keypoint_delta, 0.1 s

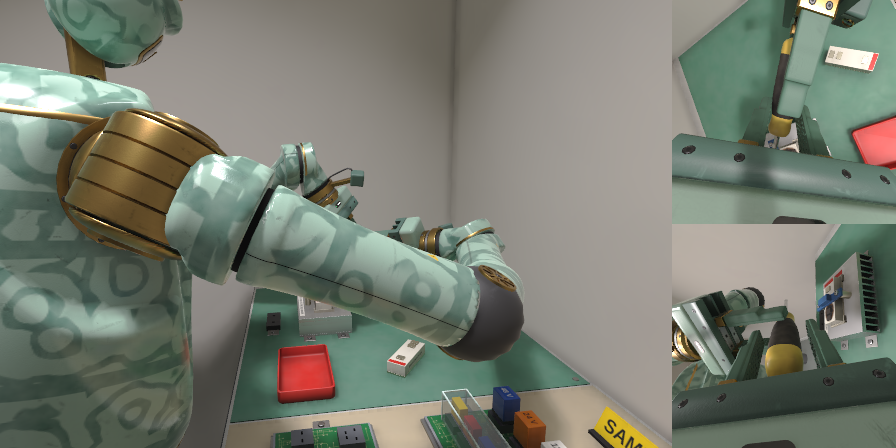R 59 207 762, -81 18 56, 37 90 24, 51. L 40 207 773, 53 84 13, -44 40 -80, 30. Base. Camera 388, -1 19 98, 100 3 0

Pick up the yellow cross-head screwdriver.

R500500500501500499501500499 L500500500513487524486512476 B500500500
